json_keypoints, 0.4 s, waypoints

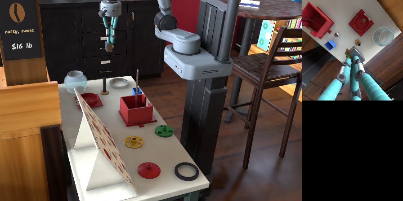R 416 -167 324, 1 1 -100, 100 -6 1, 9. Camera 845 1410 920, -34 -79 -50, -93 36 6
{"arm": {"points": [414.8, -168.1, 444.3, 401.7, -166.6, 324.2, 430.3, -168.2, 324.4]}}

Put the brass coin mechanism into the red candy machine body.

{"arm": {"points": [362.2, -45.7, 540.7, 352.3, -44.3, 420.7, 372.6, -44.9, 420.7]}}
